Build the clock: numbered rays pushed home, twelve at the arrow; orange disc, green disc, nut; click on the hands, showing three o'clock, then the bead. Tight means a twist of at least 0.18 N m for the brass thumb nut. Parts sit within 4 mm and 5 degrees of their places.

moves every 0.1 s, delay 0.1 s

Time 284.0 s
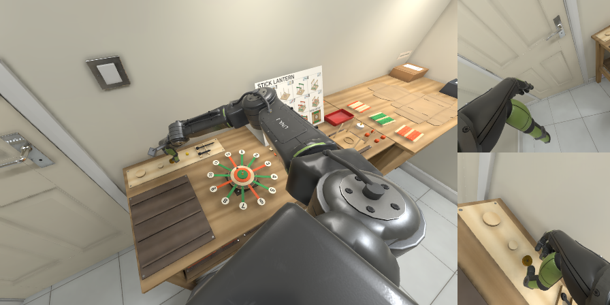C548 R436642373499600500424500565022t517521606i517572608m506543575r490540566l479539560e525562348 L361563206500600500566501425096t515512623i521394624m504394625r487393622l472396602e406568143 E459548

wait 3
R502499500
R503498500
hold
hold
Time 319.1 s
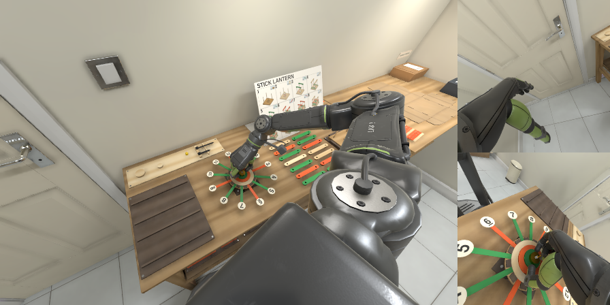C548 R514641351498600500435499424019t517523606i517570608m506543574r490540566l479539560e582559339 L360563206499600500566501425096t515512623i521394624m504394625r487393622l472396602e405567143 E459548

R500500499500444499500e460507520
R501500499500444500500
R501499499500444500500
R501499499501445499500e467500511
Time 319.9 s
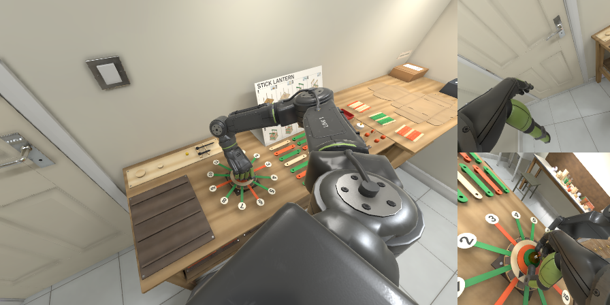C548 R514641350499600499580500440019t517523606i517570608m506543574r490540566l479539560e557562348 L360563206500600500566500425096t515512623i521394624m504394625r487393622l472396602e406568142 E459548

R501499500500486500500i501495500
R501500500500500500500i500495500
R501500500500513500500t500498499i500498499
R500500500500530500500t500501499i501496498m500500498r500500498l500500498
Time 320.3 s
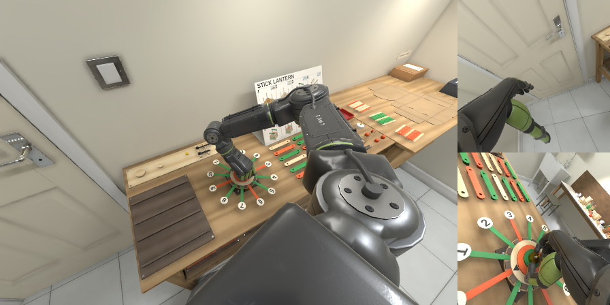C548 R514641350500600500588500452012t517527606i517565608m506543574r490540566l479539560e556560349 L360563206499600500566501425096t515512623i521394624m504394625r487393622l472396602e405568143 E459548

R500500500500544500500t500504498i501495497m500500497r500500497l501500497
R500500500500552500500i501494498m500500497
R500499501500555500500t501506499i501493498m500500497r500500497l501501497e525499493
R501499501500555500500i501492498m500500497r500500497
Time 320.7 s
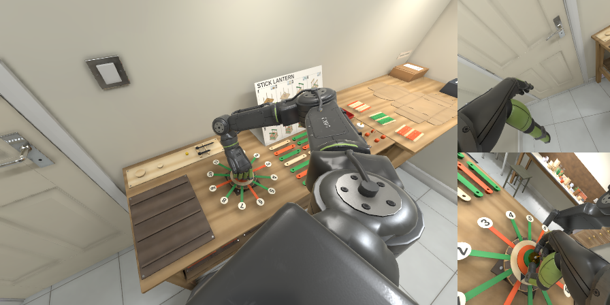C548 R514641350500600499539500408011t517528606i518564607m506543571r490540563l479539557e564562346 L360563206499600500566501425096t515512623i521394624m504394625r487393622l472396602e405568142 E459548

R501499501500555500500m500500497l500500498
R502500500500555501500t500505498i501492497m500500497r500500497l500500498
R502500500501554501500m500500497l500500498
R502500501501555500500
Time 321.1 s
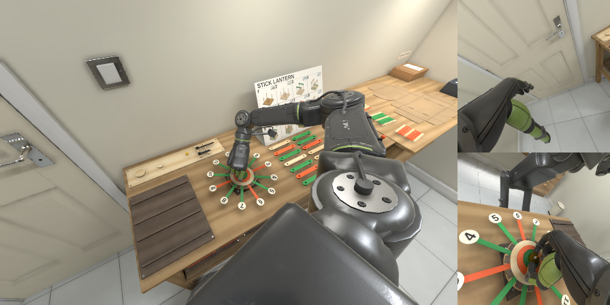C548 R514641351499600499458499409011t517528606i518564608m506543567r490540560l479540554e581560340 L360563206499600500566501425096t515512623i521394624m504394625r487393622l472396602e405568143 E459548

R502500501500554500500m500500497r500501498l500501498
R503500500500551501500
R503500500501547500500
R503500500501537500500m500501499r500501499l500501499
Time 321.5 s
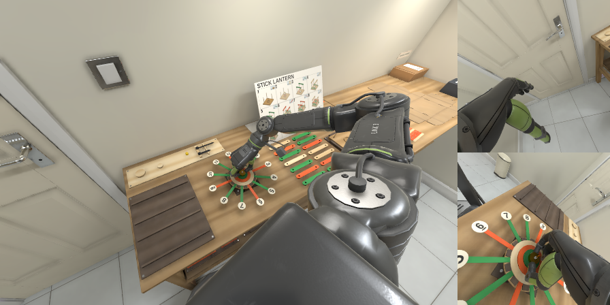C548 R514641351499600500403499475011t517529606i518564608m506543564r490541557l478541552e594555330 L360563206499600500566501425096t515512623i521394624m504394625r487393622l472396602e405568143 E459548

R502500500501527501500
R501500500501522500500
R501500500500520500500m500501499r499501499l500500499
R501500500500520500500
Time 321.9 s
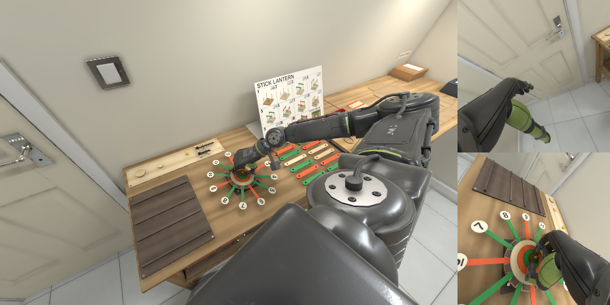C548 R515641352499600501400499508011t518529606i518564608m506544563r490542557l478542551e598553326 L360563206499600500566501425096t515512623i521394624m504394625r487393622l472396602e405568143 E459548

R502500499500520500500
R501500499500520500500
R501500499499520500500
R501499499499520500500
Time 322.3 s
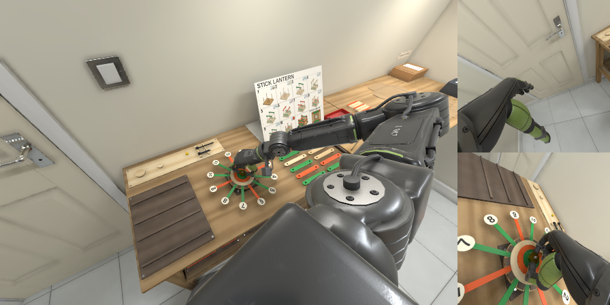C548 R515641352499600501407499537011t517529606i518564608m506545562r490542556l478542551e600552325 L360563206499600500566501425096t515512623i521394624m504394625r487393622l472396602e405568143 E459548

R501499499500520500500
R501500499500522500500
R501500499500529500500
R500500499500536500500
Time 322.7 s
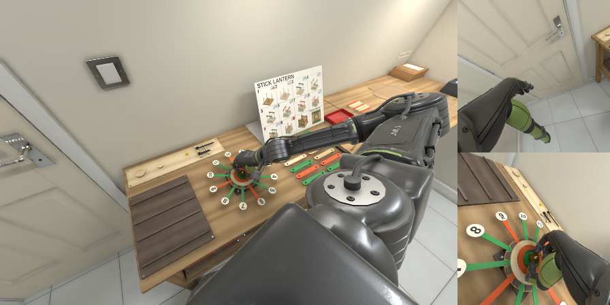C548 R515641352499600501424499565011t517529606i518565608m506545562r490542556l478542551e598553326 L360563206499600500566501425096t515512623i521394624m504394625r487393622l472396602e405568143 E459548

R500500499500542500500
R500500499499548500500e469515526
R499500499499553500500
R499500499500555499500
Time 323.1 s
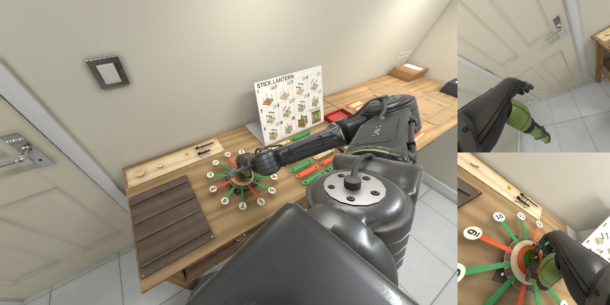C548 R515641351499600501481499598011t517529606i518564608m506545562r490542556l478542551e586559336 L360563206499600500566501425096t515512623i521394624m504394625r487393622l472396602e405568143 E459548

R500500498500555499500
R499500498499556499500e453518521
R499500498499556499500
R499499498499552499500
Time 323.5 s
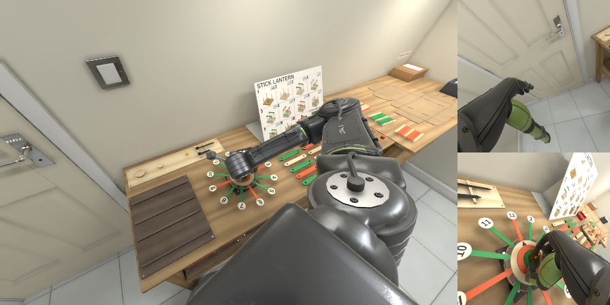C548 R515641351499600502568499573011t517529606i518564608m506545562r490542556l478542551e568567344 L360563206499600500566501425096t515512623i521394624m504394625r487393622l472396602e405568143 E459548

R499499498499545500500t501503499i501495498
R499499498499530500500t500501500i500499500e486505503
R500499499499517500500t500498500i500501500
R500500499t499496500i499503500
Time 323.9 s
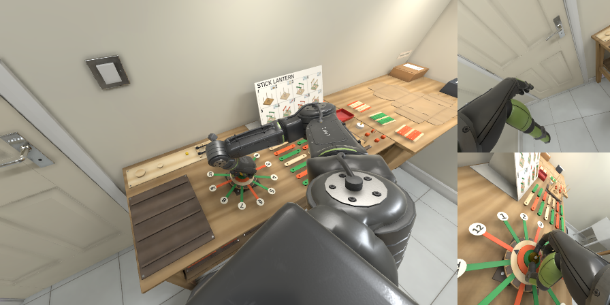C548 R515641350500600502593500536012t517529607i517565609m506545562r490542556l478542551e562570345 L360563206499600500566501425096t515512623i521394624m504394625r487393622l472396602e405568142 E459548

Rt499494501i499506499m500500501r500500501l500500501
Rt500496500i499506499m500499505r500500503l501499504
Rm500498507r500499504l500499503
Ri500501500m500498508r500498507l501498505
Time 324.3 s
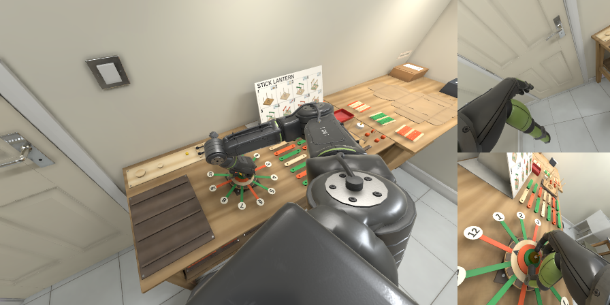C548 R515641350500600501594500533020t516523607i517571608m506544565r490542558l478541553e562571345 L360563206499600500566501425096t515512623i521394624m504394625r487393622l472396602e405568143 E459548

R501499500i500499500m500500506l500500503
R501499500500499500500m500500504r500500504l500500503
R501499500500494500500m500501503r500500502l500500502
R501499500500485500500r500500502
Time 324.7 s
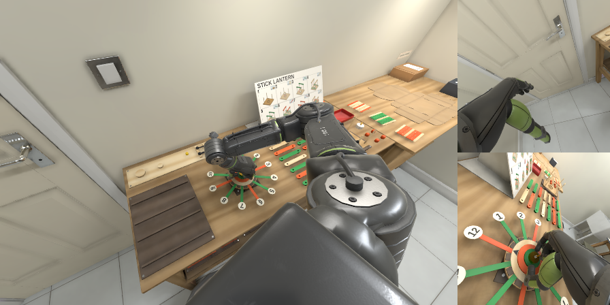C548 R515641350500600501594500534020t517523607i517571608m506543573r490541564l478540557e562570345 L360563206499600500566501425096t515512623i521394624m504394625r487393622l472396602e405568143 E459548

R501499500500470500500m500500501
R502499500500457500500l501500501
R502499500500449500500e528485493
R502499501500446500500
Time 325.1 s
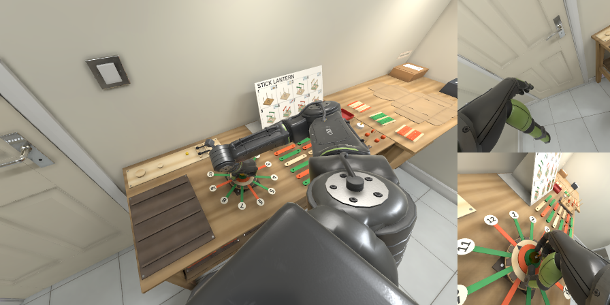C548 R515641350500600501557499582020t517523607i517571608m506543574r490540566l478540559e570566344 L360563206500600500566501425096t515512623i521394624m504394625r487393622l472396602e405568143 E459548

R501499501500445500500l500499501
R501499501500445500500
R502499501500445501500
R502499501500447501500l501500500
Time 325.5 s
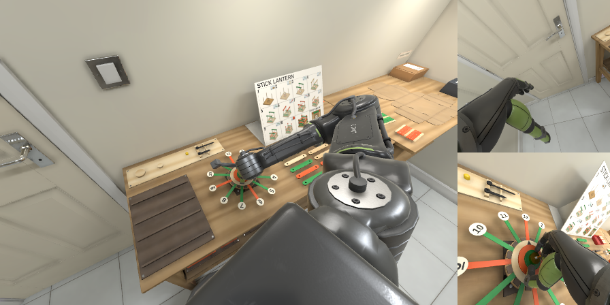C548 R515641351500600501477499597020t517523607i517571608m506543574r490540566l478539560e589558334 L360563206499600500566501425096t515512623i521394624m504394625r487393622l472396602e405567143 E459548

R501499501500453501500
R501500501500459501500
R501500501500464501500
R500499502500472501500
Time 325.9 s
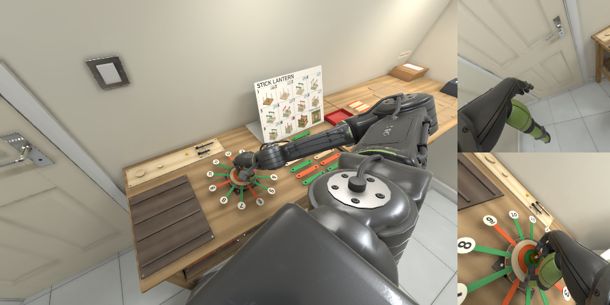C548 R515641351500600502423499564020t517523607i517571608m506543574r490540566l479539559e599553326 L360563206499600500566501425096t515512623i521394624m504394625r487393622l472396602e405568143 E459548

R500499502500478501500
R500499501500480500500
R500499501500481500500
R500500501500480500500
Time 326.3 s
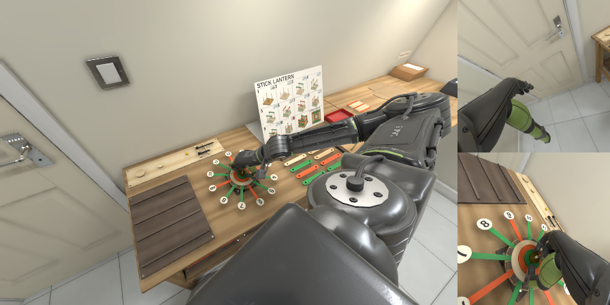C548 R515641351499600501408499540020t517523607i517571608m506543574r490540566l479539559e600552325 L360563206499600500566501425096t515512623i521394624m504394625r487393622l472396602e405568143 E459548

R500500501500480500500
R500500501500479500500
R500500500500479500500
R500499499500479500500
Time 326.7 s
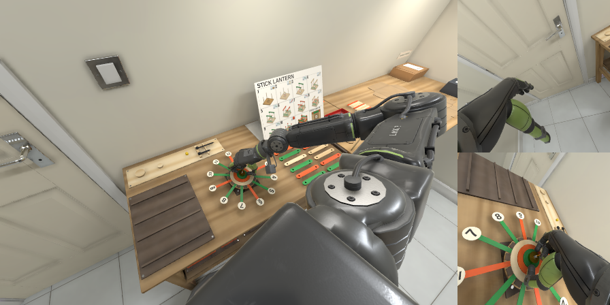C548 R515641352499600501401499510020t517523607i517571608m506543574r490540566l479539559e598553327 L360563206499600500566501425096t515512623i521394624m504394625r487393622l472396602e405568143 E459548

R500499500500479500500
R499500500500471500500
R499500499500459500500e480507519
R498499499500451500500
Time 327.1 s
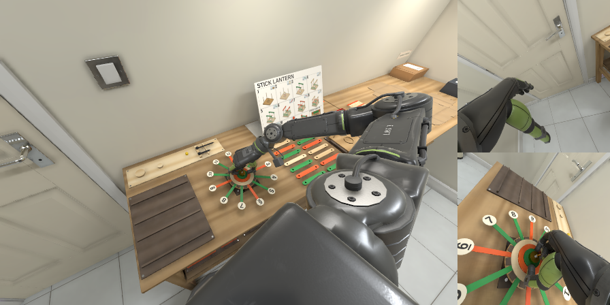C548 R515641351499600500405499470020t517523607i517571608m506543574r490540566l479539559e592556332 L360563206499600500566501425096t515512623i521394624m504394625r487393622l472396602e405567143 E459548

R498499499500447500500
R499500498500444500500e462510525
R500500499500444500500
R501499500500445499500
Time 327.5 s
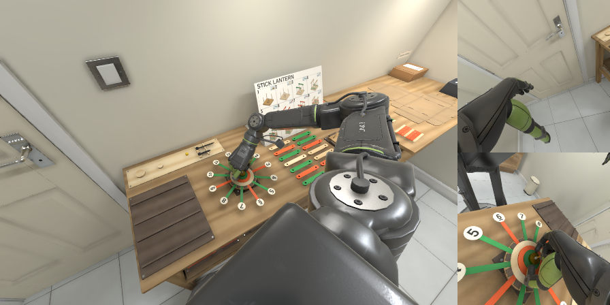C548 R514641350498600500456499410020t517523607i517571608m506543574r490540566l479539559e577560341 L360563206499600500566500425096t515512623i521394624m504394625r487393622l472396602e405568142 E459548

R501500499500444499500
R501500499501444499500e463502514
R501500499501444500500
R501499499501446500500
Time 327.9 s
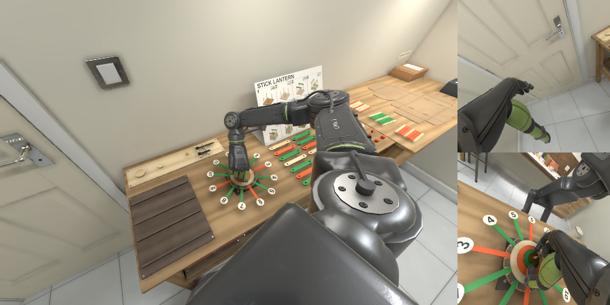C548 R514641350499600499536500407020t517523607i517571608m506543574r490540566l479539559e562561347 L360563206499600500566501425096t515512623i521394624m504394625r487393622l472396602e405568142 E459548

R502500499501448499500e478497506
R502500500501458499500t501505500i501495500
R501499500500474500500
R501500499500490500500i501495500
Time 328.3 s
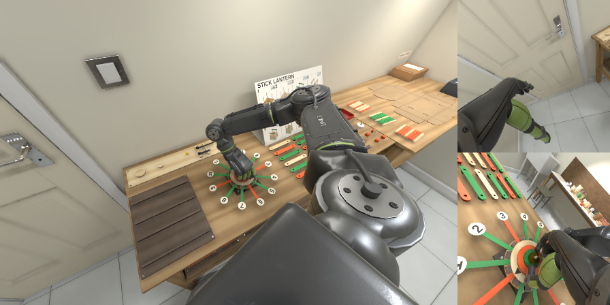C548 R514641350500600500588500452016t517525607i517568608m506543574r490540566l479539559e556560349 L360563206499600500566501425096t515512623i521394624m504394625r487393622l472396602e405567143 E459548

R501500500500503500500t500502500i500495500
R501500500500517500500i499500500
R501500500500534500500t499499499i500498499
R500500500500546500500t500501498i501496498m500500497r500500498l500500498
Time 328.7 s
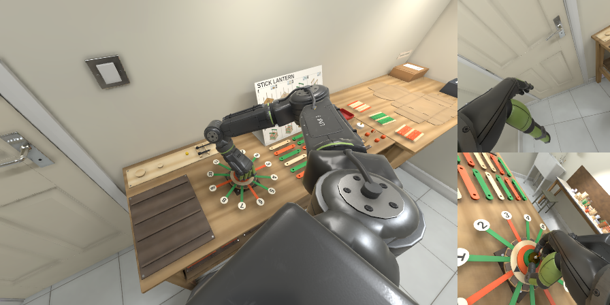C548 R514641350500600500580500441012t517528607i517566608m506543574r490540566l479539559e557561348 L360563206499600500566501425096t515512623i521394624m504394625r487393622l472396602e405567143 E459548

R501499501500553500500t501504498i501493497r500500497e522500494
R501499501500555501500m500500497l501500497
R501499501500555501500t501506499i501493498m500500497r500500497
R501500500500556500500t501506498m500500497r500500497l501501498
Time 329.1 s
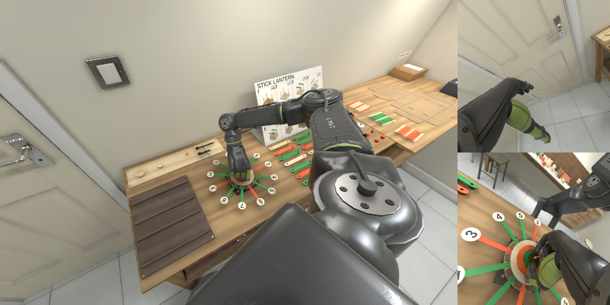C548 R514641350499600499513499401011t517528606i518564607m506543571r490540563l479539557e569562345 L360563206500600500566501425096t515512623i521394624m504394625r487393622l472396602e405568142 E459548

R502499500500555500500m500500497l500500498e540491482
R502500501501556501500m500500497r500500497l500500498
R502500500501556500500i501492497m500500497l500500498
R503500500500554500500
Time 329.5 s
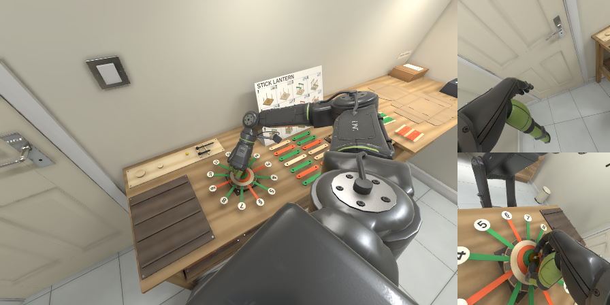C548 R514641351499600500435500424011t517529606i518564608m506544567r490540560l479539554e586558336 L360563206499600500566501425096t515512623i521394624m504394625r487393622l472396602e405568143 E459548

R503500500500548501500m500500497r500501497l500501498
R503500500501544501500
R502500500501535500500
R502499500501525500500m500501499r500501499l500501499
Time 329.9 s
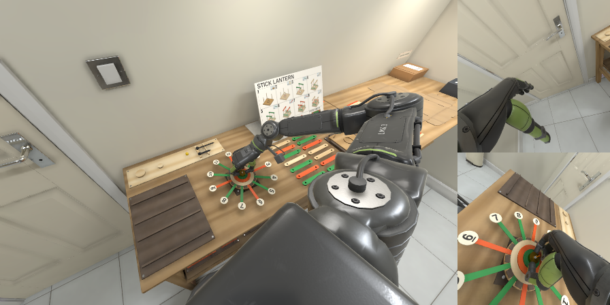C548 R515641352499600500401499485011t518529606i517565608m507544564r490541557l478541552e596554328 L360563206499600500566501425096t515512623i521394624m504394625r487393622l472396602e405568143 E459548

R502499499501520501500
R501500499500520501500
R501500499500520500500m500501499r500501499
R501499499500520500500
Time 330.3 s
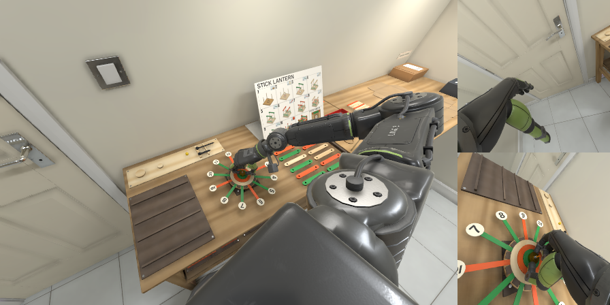C548 R515641352499600501402499522011t518529606i517565608m506545563r490542556l478541551e599552326 L360563206499600500566501425096t515512623i521394624m504394625r487393622l472396602e405568143 E459548

R501500499499520500500
R501500498499520500500
R501499498500520500500
R501499499500521500500
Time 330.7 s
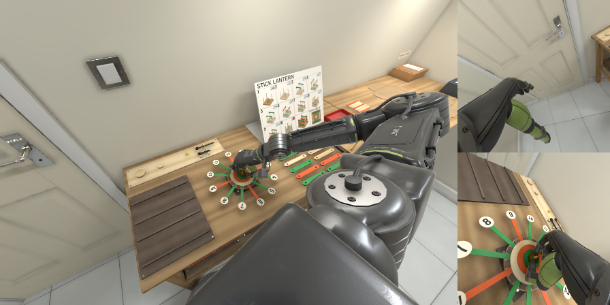C548 R515641351499600501411499546011t517529606i517565608m506545562r490542556l478541551e600552325 L360563206499600500566501425096t515512623i521394624m504394625r487393622l472396602e405568143 E459548

R501500499500521500500
R500500499500528500500
R500500499500538500500
R500500499500544500500
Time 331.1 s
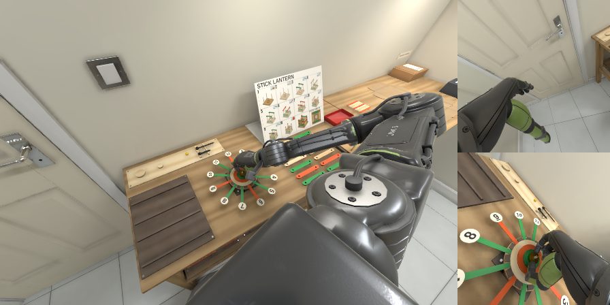C548 R515641352499600502436499577011t517529606i517565608m506545562r490542556l478541551e596555328 L360563206499600500566501425096t515512623i521394624m504394625r487393622l472396602e405568143 E459548

R500500499500550500500e468517527
R499500499500554500500
R499500499500556499500e450520531
R499500499499556499500
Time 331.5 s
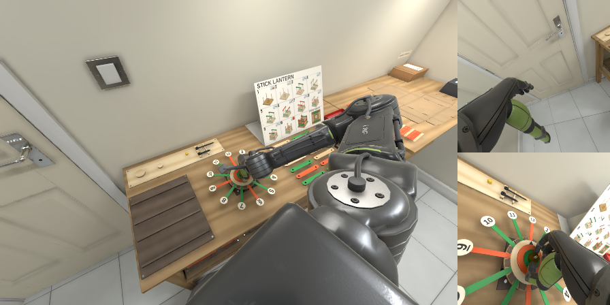C548 R515641351499600502507498600011t517529606i517565608m506545562r490542556l478541551e580562340 L360563206499600500566501425096t515512623i521394624m504394625r487393622l472396602e405568143 E459548

R499500499500553499500
R499500498500547499500t501503499i501494497r500501500e466515512
R500499498499531499500t500501500i500499500r500501500
R500499499499516500500t500498500i500501500r500499500
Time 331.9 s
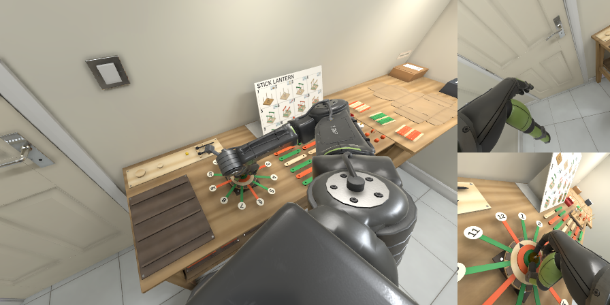C548 R515641350500600502572499570011t517529606i517565608m506545562r490543556l478541551e567568344 L360563206499600500566501425096t515512623i521394624m504394625r487393622l472396602e405568143 E459548

R500500499499507500500t500496500i500504500r500499500
Rt500494499i499506499m500500501r500499501l500500501
Rt500496500i499506499m500499505r500500503
Rm500498507r500499504l501498505
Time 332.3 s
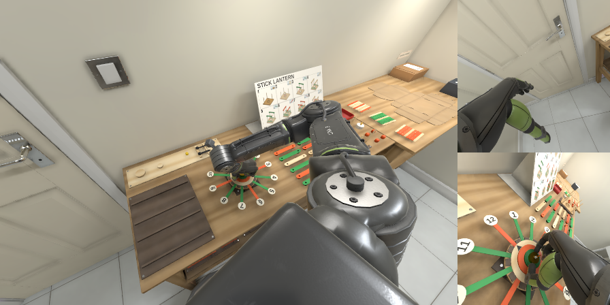C548 R515641350500600501578499562020t517523606i517571608m506545564r490542557l478541552e565569345 L360563206499600500566501425096t515512623i521394624m504394625r487393622l472396602e405568143 E459548

Ri500501500m500498507r500499507l501499503
Ri500499500m500500506l501497504
R501499500500498500500m500500505r500499504l501498503
R501499500500494500500
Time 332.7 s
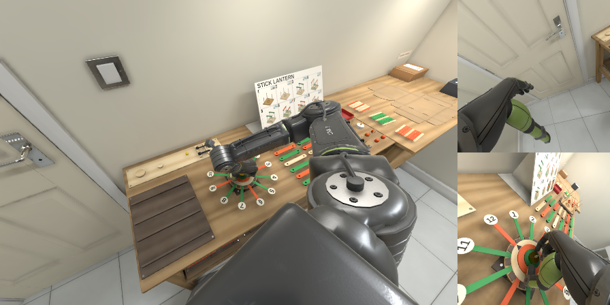C548 R515641350500600501577499563020t517523606i517571608m506543572r490540564l479538557e566569345 L360563206499600500566501425096t515512623i521394624m504394625r487393622l472396602e405568143 E459548

R502499500500486500500r500500502
R502499500500472500500l500501501
R502499501500459500500e526486492
R502499501500451500500l500501501
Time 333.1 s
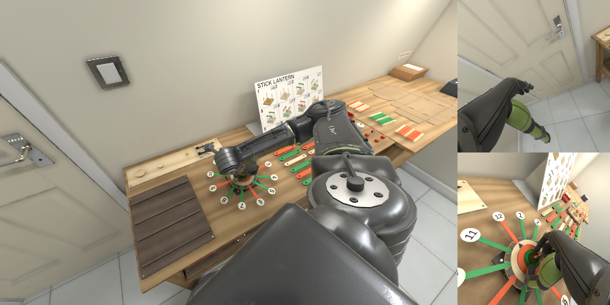C548 R515641350500600501554499584019t517523606i517571608m506543574r491540566l479538558e573565343 L360563206500600500566501425096t515512623i521394624m504394625r487393622l472396602e405568143 E459548

R501499500500447500500
R501499500500446501500l500500501
R501499501500447501500
R501499501500449501500
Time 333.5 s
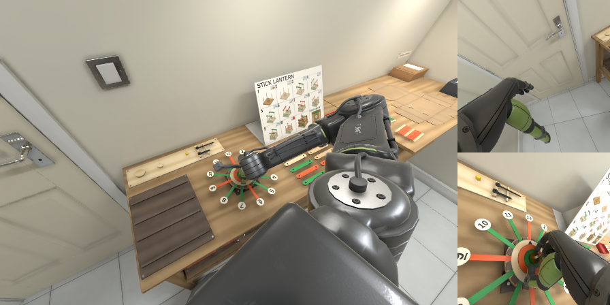C548 R515641351500600501478499598019t517523606i517571608m506543574r490540566l479539559e591557332 L360563206499600500566501425096t515512623i521394624m504394625r487393622l472396602e405567143 E459548

R501499501499453501500
R501499501500463501500
R500499502500472501500
R500499501500477501500
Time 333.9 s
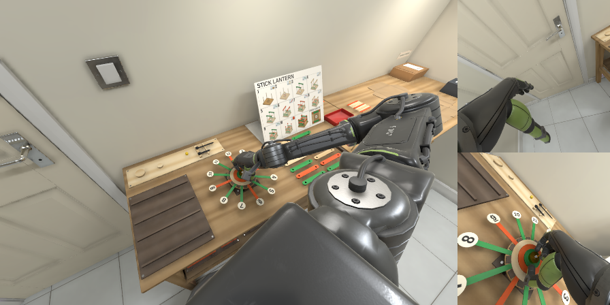C548 R515641351500600502424499566019t517523606i517571608m506543574r490540566l479539560e599553325 L360563206499600500566501425096t515512623i521394624m504394625r487393622l472396602e405567143 E459548

R500499501500478501500
R501500501500478500500
R500499502500478500500
R500499502500479500500
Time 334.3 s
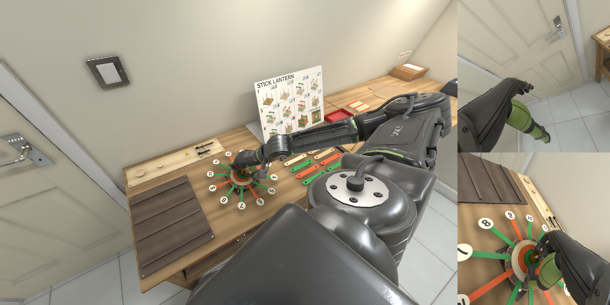C548 R515641351499600501406499533019t517523606i517571608m506543574r490540566l479539560e599552325 L360563206499600500566501425096t515512623i521394624m504394625r487393622l472396602e405567143 E459548

R500500501500480500500
R500500500500480500500
R499500499500479500500
R499500499500474500500
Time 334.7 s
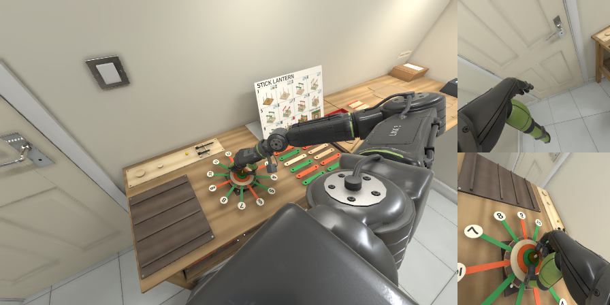C548 R515641352499600501400499507019t517523606i517571608m506543574r490540566l479539560e598553327 L360563206499600500566501425096t515512623i521394624m504394625r487393622l472396602e405567143 E459548

R500500499500468500500
R499499499500464501500
R498499499500460500500e478506520
R498499499500457500500
